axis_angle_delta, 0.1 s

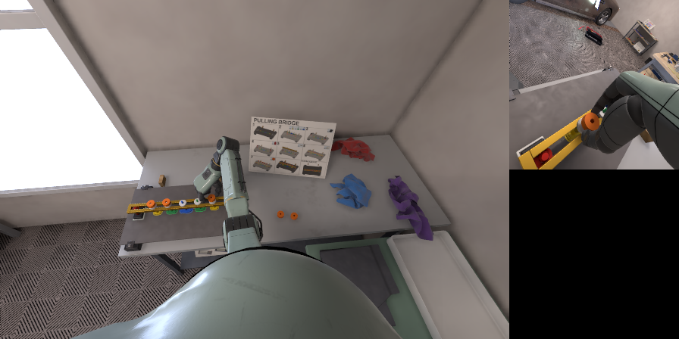R 530 283 135, 0 0 -100, -69 72 0, 18, tips 19 30 148, 20 82 150, 8 52 89, -13 48 79. Base. Head 10 53. Camera 104 14 948, 60 10 -80, 17 -98 0

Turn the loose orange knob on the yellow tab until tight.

position: -0.1 0.0 0.1; rotation: -0.28 0.18 0.94 1.0; gripper: 1.5; thumb: 0.0 0.2 0.0; index: 0.0 0.1 0.0; middle: 0.0 0.0 0.1; ring: 0.0 0.0 0.1
base: 0.0 0.0 0.0
head: -0.1 0.0
